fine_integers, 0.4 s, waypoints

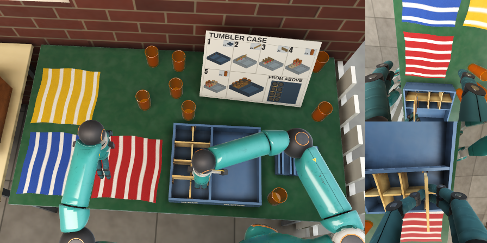R 396 110 131, 0 0 -100, -96 28 0, 0, tips 0 -8 145, 12 10 146, -12 9 146. L 527 403 228, 0 1 -100, 96 -28 0, 126, tips 0 75 145, 12 -74 147, -12 -74 147. Base. Camera 151 222 1461, 33 -7 -94, -23 -97 -1
39640,10984,13131,18826,-25137,-32,12,0,-780,14455,1152,957,14581,-1152,927,14620,52714,40266,22774,-25099,-18778,-48,12610,0,7512,14545,1152,-7406,14655,-1151,-7406,14654,0,0,0

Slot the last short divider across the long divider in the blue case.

39775,10884,12365,18820,-25010,-382,19,0,1149,13375,1152,-590,13848,-1152,-744,13827,52719,40235,22785,-25100,-18780,-46,12610,0,7512,14546,1151,-7406,14654,-1152,-7406,14655,3,16,1
